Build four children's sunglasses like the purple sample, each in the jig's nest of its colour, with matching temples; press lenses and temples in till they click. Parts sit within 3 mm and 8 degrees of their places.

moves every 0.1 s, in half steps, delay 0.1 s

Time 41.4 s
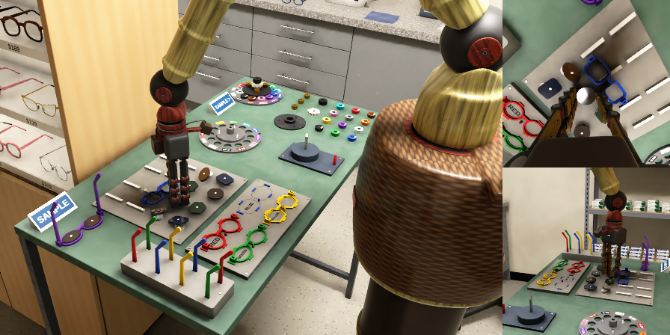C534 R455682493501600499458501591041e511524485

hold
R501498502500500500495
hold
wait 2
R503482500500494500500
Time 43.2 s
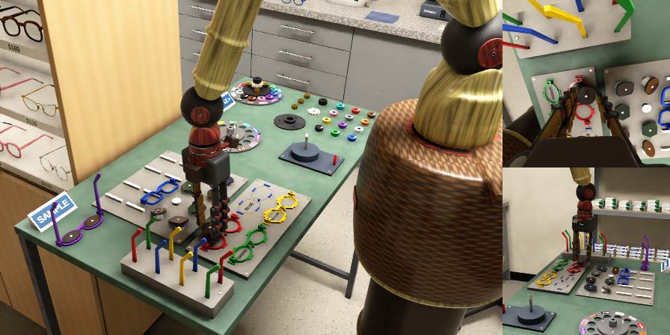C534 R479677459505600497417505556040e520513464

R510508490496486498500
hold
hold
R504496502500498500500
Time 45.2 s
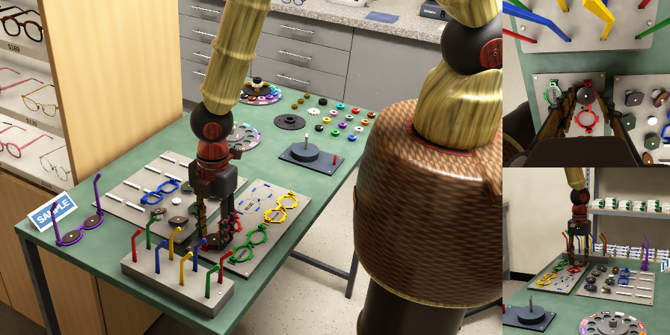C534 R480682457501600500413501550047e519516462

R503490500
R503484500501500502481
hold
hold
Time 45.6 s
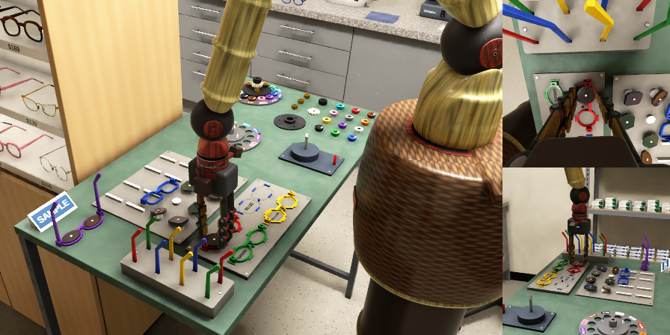C534 R480680457500600500413500550037e520514461

hold
hold
hold
hold
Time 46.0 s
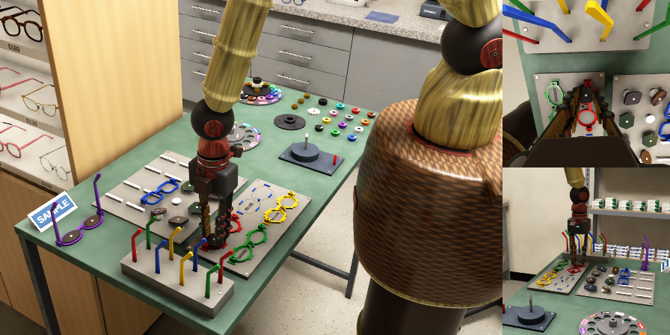C534 R480680457500600500413500550028e520514461

hold
R503504500500502500500
R503512500
R504522502
R502526503
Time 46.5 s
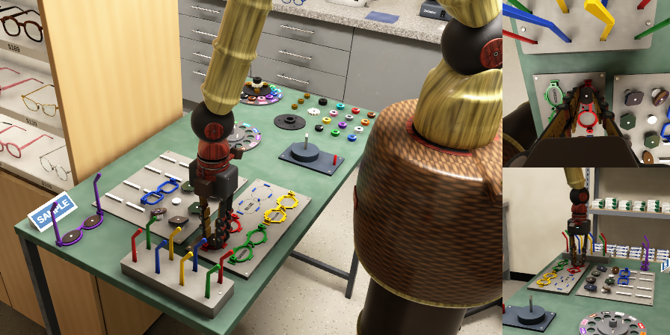C534 R480681457500600500414500551029e519515461

R502528503
R502526503
R504514502
R504502502
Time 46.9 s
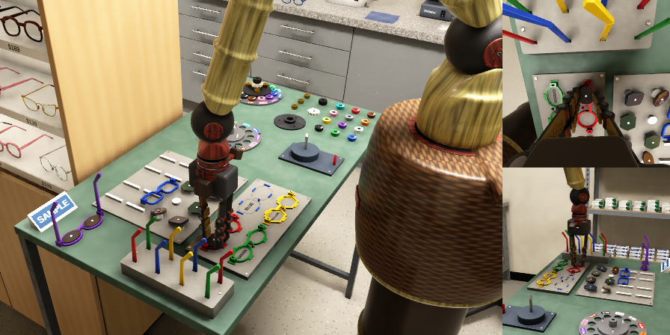C534 R480681457501600500414501551029e519516461

R501498502500500500497
R501496502500500500508
R501498502500500500490
R507498502498500501490
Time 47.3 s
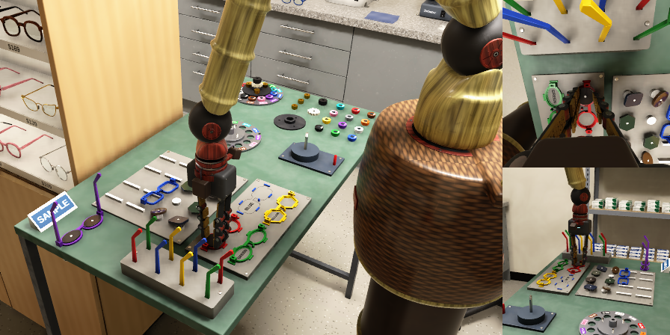C534 R479681457501600500414501551026e519515461

R507498502498500501505
hold
R504494502500500500505
R499480506
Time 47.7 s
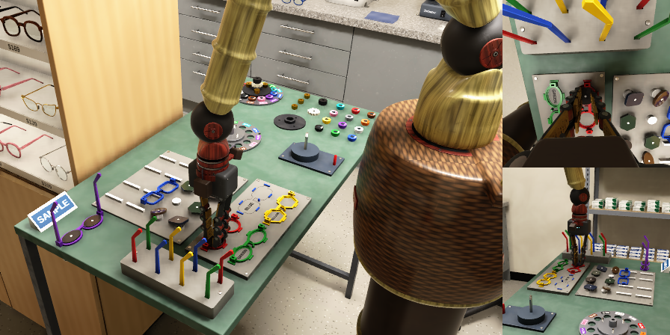C534 R480681457500600500414500551025e519515461

R493466513498498501500
R471466538497498502500
R454478565495498504516
R439492584495498504500
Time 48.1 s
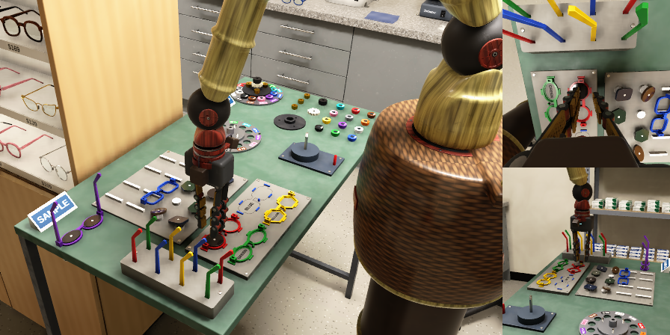C534 R474676464499600498413500550028e520512467

R433498592495498504500
R429498594497498505500
R431496593497498505500
R433494592
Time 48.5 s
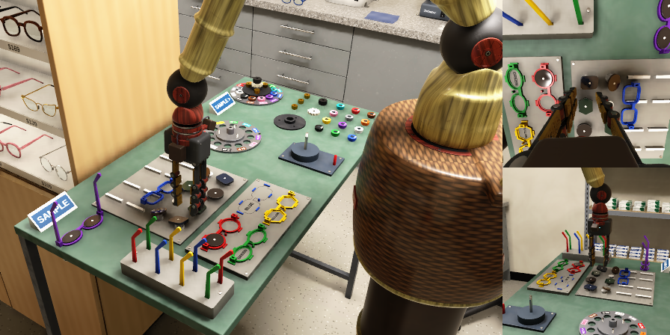C534 R460676483496600494412500548046e516517480

R434496588497500505500
R444498575497498505500
R459502558497498505500
R473500537
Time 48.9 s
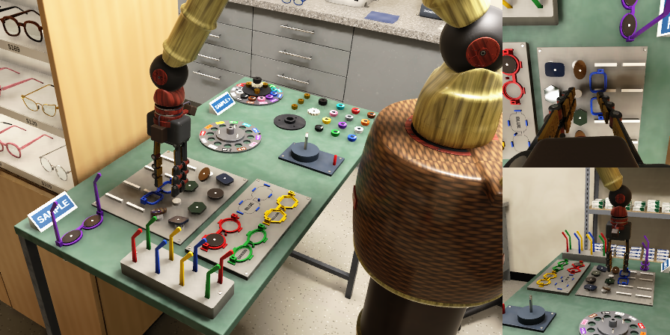C534 R448676499494599491412499547046e513523491

R488502520500500503500
R498502507500500503500
hold
hold
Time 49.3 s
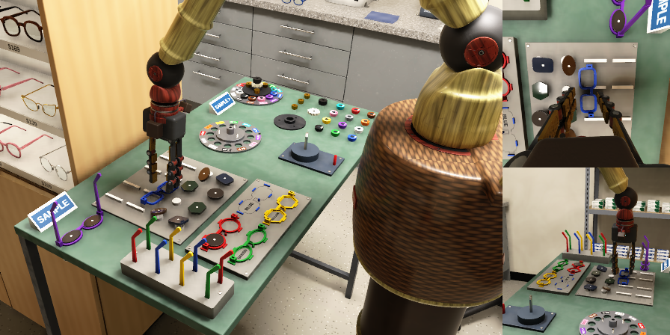C534 R446677501493599490412498547046e512524493

hold
hold
hold
R502496499
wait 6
R499510498
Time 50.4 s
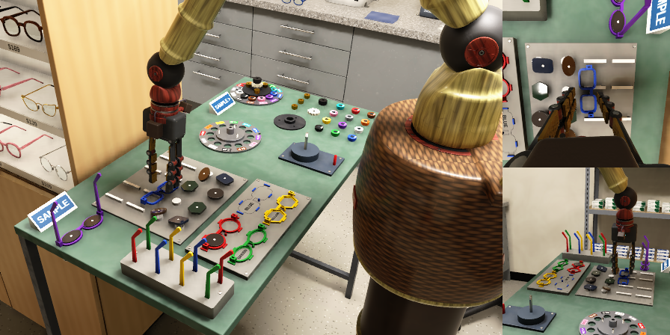C534 R445677501493599491412498547046e512524492

R496522495500500497500
R498524494
R499516496500500500487
R502508499
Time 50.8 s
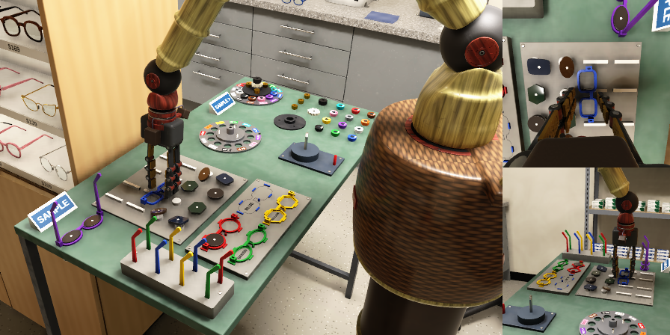C534 R444682500494599491412499547046e510528492

hold
R503500500
hold
hold
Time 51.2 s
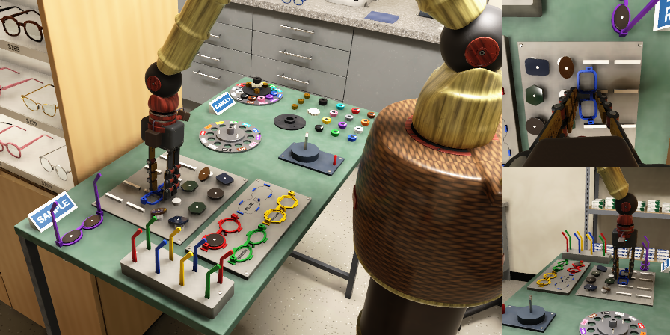C534 R445683500493599491412499547037e510529492

hold
hold
R501498502500500500495
hold
hold
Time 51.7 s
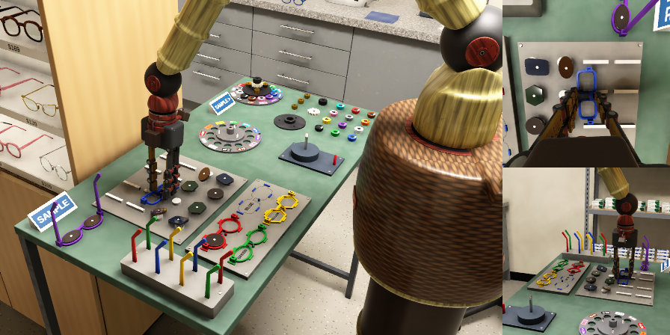C534 R444683500494599491412499547037e510529492

hold
R504480499
R510466500502500499500
R537462499503500498500
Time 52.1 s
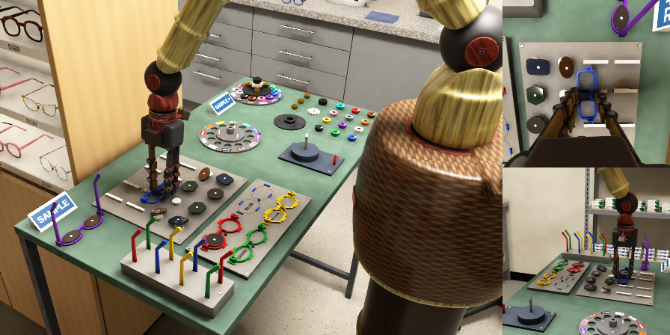C534 R445680501494599491412499547036e511526492

R572474494503502498500
R596486493504502499500
R605492493503502498500
R607496494505500496500
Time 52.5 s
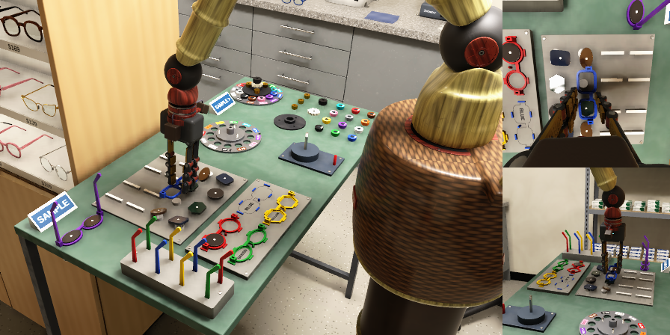C534 R462676499494600494413498548036e518517491

R606498495505502496500
R605498493
R605498493502502496500
R607498494503500495500
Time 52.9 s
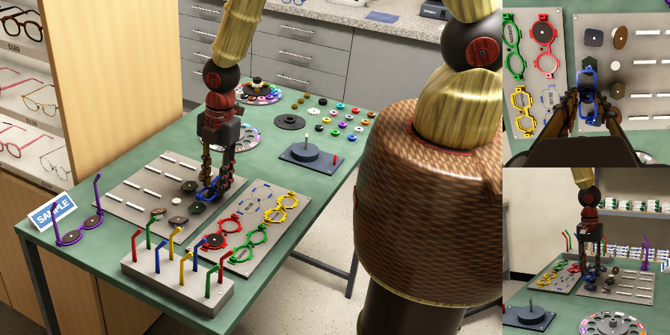C534 R484676498496600496413498549036e526511490

R605500493505502496500
R587502494
R565504495503502498500
R537508499
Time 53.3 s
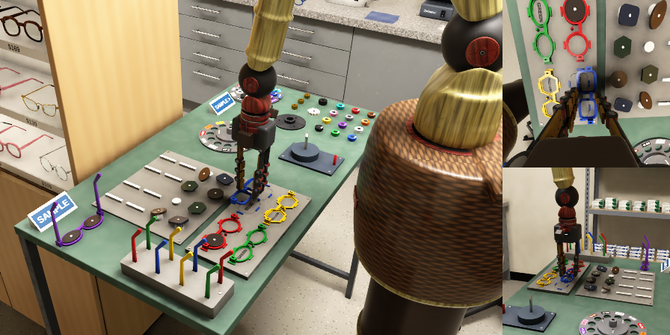C534 R502677496497600499414498550036e531508490

R517512499503500498500
hold
R503500500
hold
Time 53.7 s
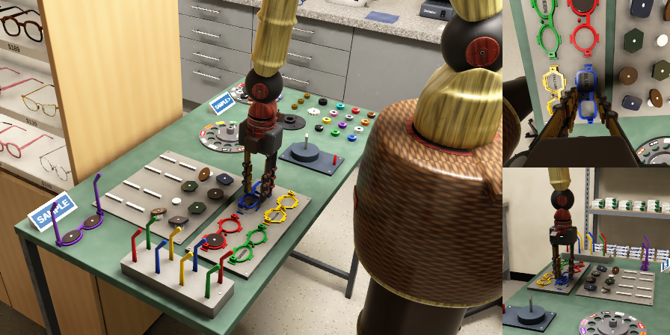C534 R503679496499600501414498550036e529509489

hold
hold
hold
R500506500
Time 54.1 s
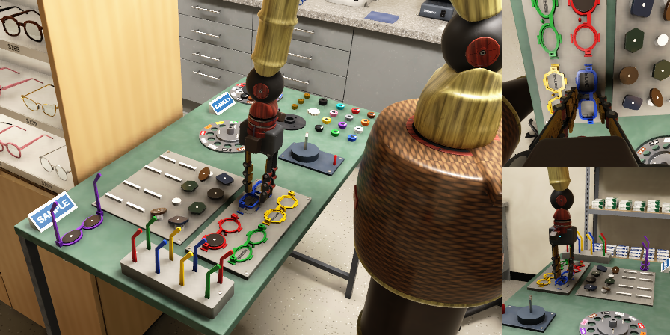C534 R504679496498600501414498550036e529509489

R500512500
R503514500
R501508502
R501504502
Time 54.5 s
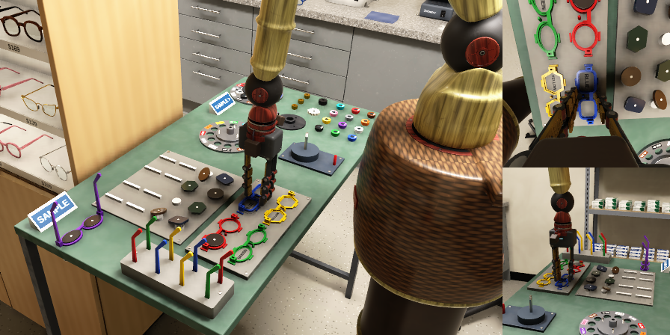C534 R504682496499600501414499550036e528511490

R501502502
R503502500
R503502500
R502502499
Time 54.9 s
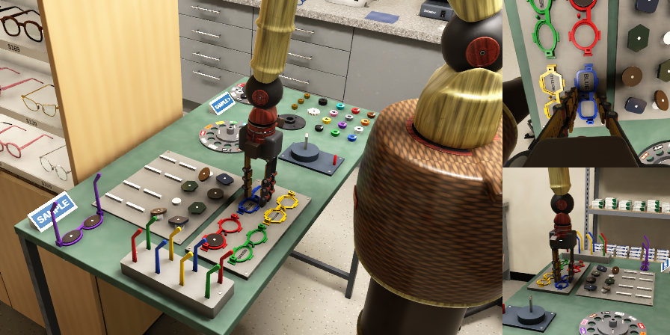C534 R504683497499600501414498550036e527512490

hold
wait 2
R503500500500500500510
R503500500500500500508
hold
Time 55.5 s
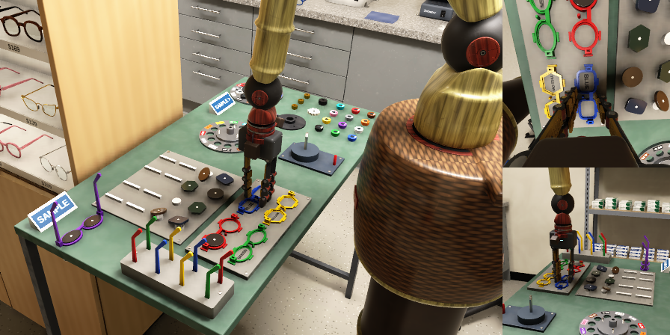C534 R504683496499600501413499550036e527512490

hold
R503500500
hold
hold
